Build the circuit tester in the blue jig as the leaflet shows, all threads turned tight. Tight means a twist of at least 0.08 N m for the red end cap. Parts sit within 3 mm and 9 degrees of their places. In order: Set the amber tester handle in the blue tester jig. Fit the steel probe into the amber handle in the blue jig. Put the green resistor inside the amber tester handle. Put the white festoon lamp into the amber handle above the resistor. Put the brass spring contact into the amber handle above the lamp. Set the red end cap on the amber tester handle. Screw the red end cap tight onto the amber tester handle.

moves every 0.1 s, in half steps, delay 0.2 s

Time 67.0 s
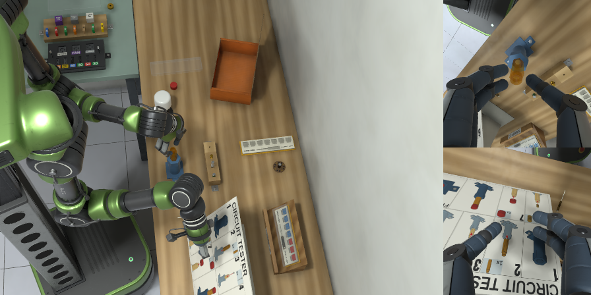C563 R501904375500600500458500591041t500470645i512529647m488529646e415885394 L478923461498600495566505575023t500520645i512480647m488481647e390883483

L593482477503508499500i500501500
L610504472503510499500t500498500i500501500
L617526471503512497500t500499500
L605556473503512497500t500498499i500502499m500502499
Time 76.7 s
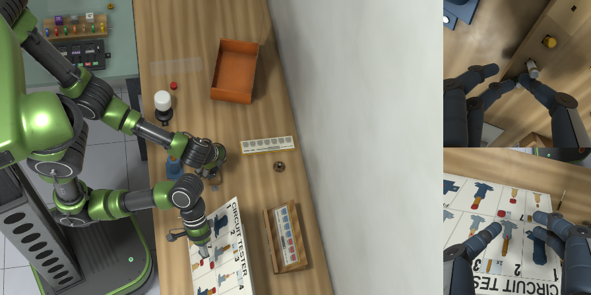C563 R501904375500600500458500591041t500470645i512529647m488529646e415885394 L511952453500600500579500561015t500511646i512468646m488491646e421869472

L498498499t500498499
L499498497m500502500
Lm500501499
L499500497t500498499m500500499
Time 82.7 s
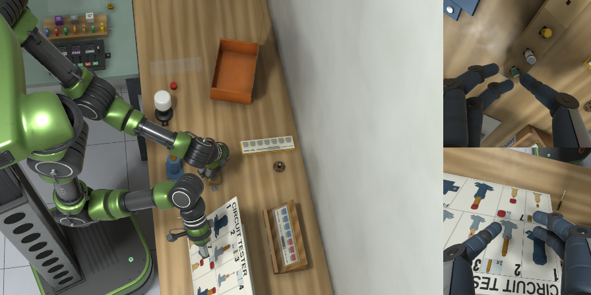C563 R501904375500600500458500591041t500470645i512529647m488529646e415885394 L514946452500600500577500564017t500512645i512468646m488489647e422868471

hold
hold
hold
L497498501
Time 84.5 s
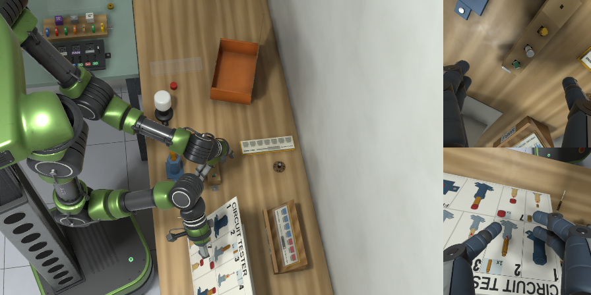C563 R501904375500600500458500591041t500470645i512529647m488529646e415885394 L514940450501600496573502568116t500568646i512435647m488434647e421869472

L506488464457446496500t500490500i500511500m500511500
L508488464456444498500t500489500i500512500m500511500
L511484468458442498500t500489500i500512499m500512500
L512484470459440501500t500489498i500512494m500511496
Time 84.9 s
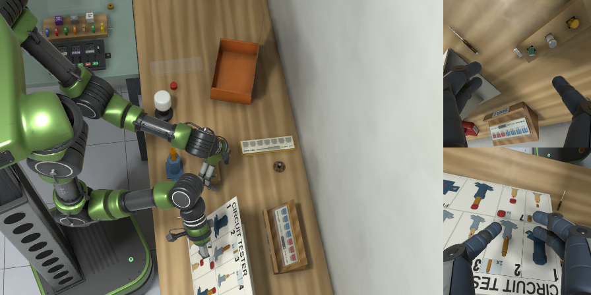C563 R501904375500600500458500591041t500470645i512529647m488529646e415885394 L515938444508596474552519584090t500555646i512448647m488447647e421869473

L515482474461440502500t500489494i500512489m500511492
L515482478461438502500t500488488i500513486m500513485
L516482482462438504500t500488486i500511490m500512488
L514484486464438505500t500489489i500510494m500510492
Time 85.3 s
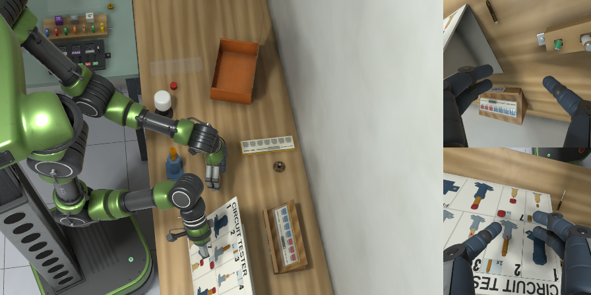C563 R501904375500600500458500591041t500470645i512529647m488529646e415885394 L518935439519588457521539590058t500540640i512466636m488464638e422869474

L516484491465438508500t500489494i500509498m500510497
L517486494467436508500t500490498i500506499m500507499
L517488500468436509500t500495500i500505500m500505500
L516490504468436511500t500495500i500505500m500505500
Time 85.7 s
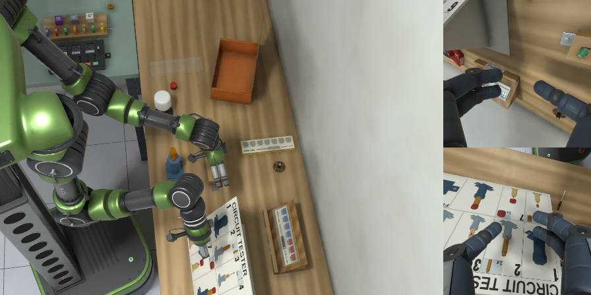C563 R501904375500600500458500591041t500470645i512529647m488529646e415885394 L521933436534579449488557581033t500526629i512477630m488476631e422869476

L514494508470434512500t500499500i500501500m500501500
L511496511471434514500t500497499i500501499m500502499
L510500513472434517500t500497500i500502500m500502500
L507502516473436519500t500499500i500501500
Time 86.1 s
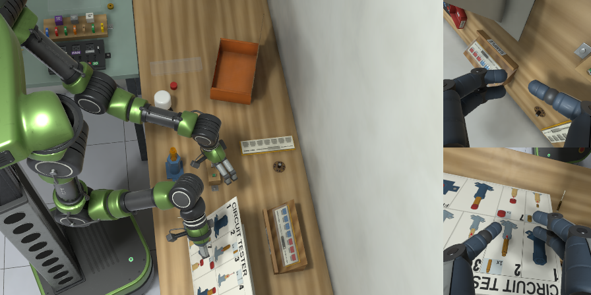C563 R501904375500600500458500591041t500470645i512529647m488529646e415885394 L525932437547573451457568560026t500522629i512480630m488479630e423869477

L506504517475436520500t500497498i500503499m500503499
L503508520477436521500t500499500i500501500m500501500
L498512523478436524500t500497499i500502499m500502499
L493514523479436526500t500501501i500500501m500500501
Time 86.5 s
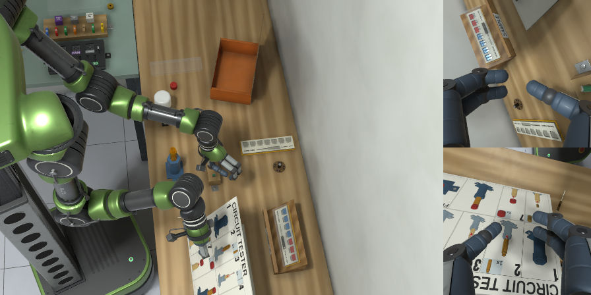C563 R501904375500600500458500591041t500470645i512529647m488529646e415885394 L526932440556573460432568529020t500519628i512482630m488482630e424869478

L489518523480436529500t500501501
L487520523479436531500i500499501
L483522521481438531500
L479522520481438531500
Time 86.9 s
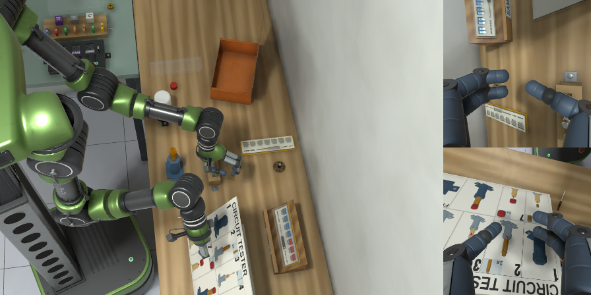C563 R501904375500600500458500591041t500470645i512529647m488529646e415885394 L525936444557578472418557493021t500519629i512482630m488482631e425868479

L475524520482440534500
L471524519483440536500
L466524517485442539500
L463524513486444540500
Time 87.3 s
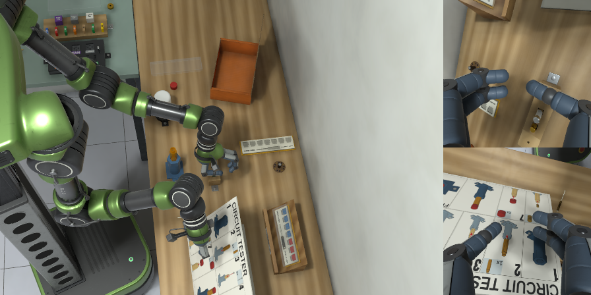C563 R501904375500600500458500591041t500470645i512529647m488529646e415885394 L522940447549586483417539459021t500520629i512482631m488482631e426867481

L468534511489454534500
L476538508490466524500
L483530504494480515500
L490516503
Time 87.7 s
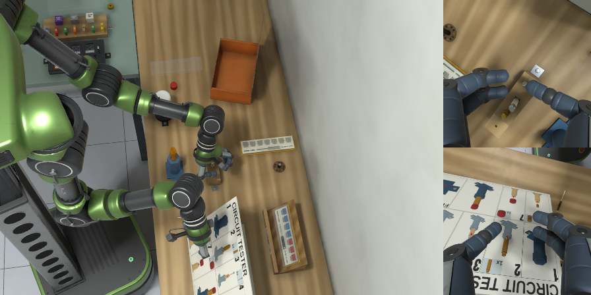C563 R501904375500600500458500591041t500470645i512529647m488529646e415885394 L517945449535593488426519435021t500520629i512482631m488482631e428866481

hold
hold
hold
L497500501
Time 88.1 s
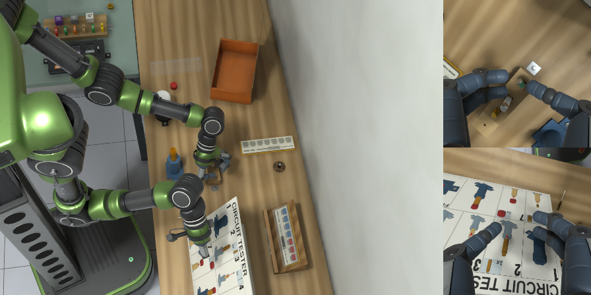C563 R501904375500600500458500591041t500470645i512529647m488529646e415885394 L516948449532594489429516432021t500520629i512482631m488482631e429865482

L497504501
L497508501500498500500
L496510500500496500500
L496512500
L496512500501496498500
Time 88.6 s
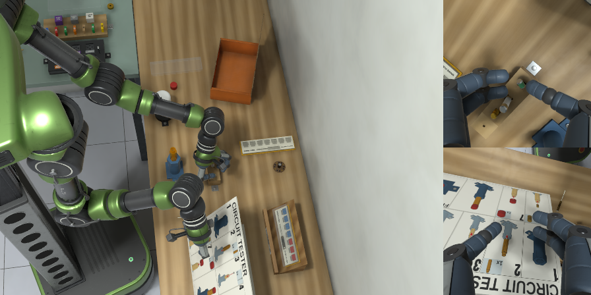C563 R501904375500600500458500591041t500470645i512529647m488529646e415885394 L516949450532594489429516431021t500520629i512482631m488482631e429865481

L496512499501496498500
L496514499
L496514499500498500500
L497514501
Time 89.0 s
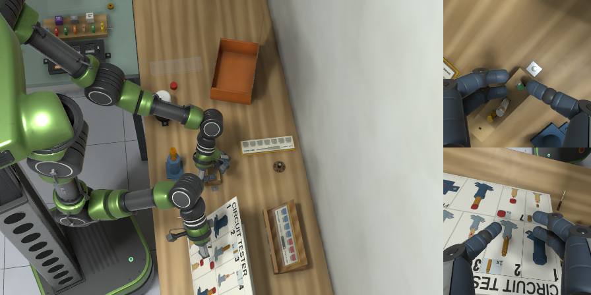C563 R501904375500600500458500591041t500470645i512529647m488529646e415885394 L515951449533594490431517430021t500520629i512482631m488482631e429865481

L497512501
L497512501
L497512501
L497510501
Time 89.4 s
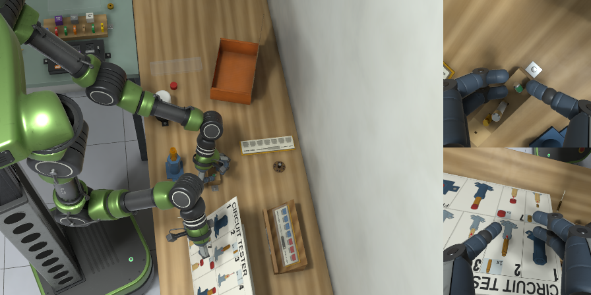C563 R501904375500600500458500591041t500470645i512529647m488529646e415885394 L515954449533594490431517429021t500520629i512482631m488482631e431863481

hold
hold
hold
hold
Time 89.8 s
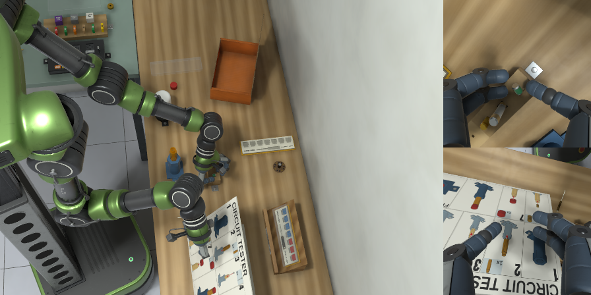C563 R500904375500600500458500591041t500470645i512529647m488529646e415885394 L515955449533594490431517429021t500519629i512482631m488482631e432862481

hold
Lt500501501
L495498502
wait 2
L496498500
hold
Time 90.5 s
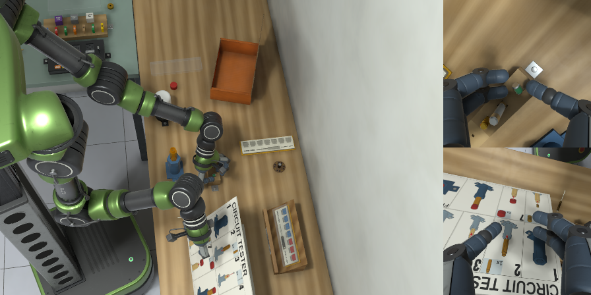C563 R501904375500600500458500591041t500470645i512529647m488529646e415885394 L515955449533594490431517429021t500520629i512482631m488482631e432863481

hold
L497498501t500496501i500504500m500505500
Lt500495500i500505500
Lt500495500i500505500m500505500
Lt500495500i500505500m500505500
Lt500495500i500505500m500505500
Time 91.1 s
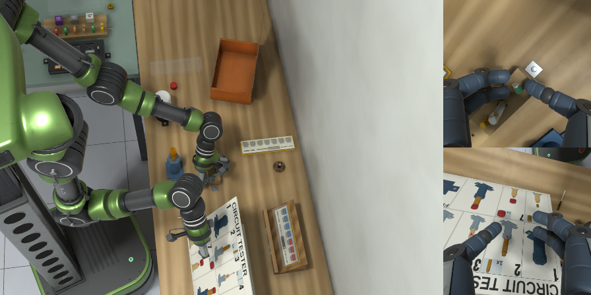C563 R501904375500600500458500591041t500470645i512529647m488529646e415885394 L515955449533594490431517429014t500516630i512485631m488486631e432863481

Lt500495500i500505500m500505500
Lt500495500i500505500m500506500
Lt500499500i500505500m500501500
Lt500499499i500500499m500502498
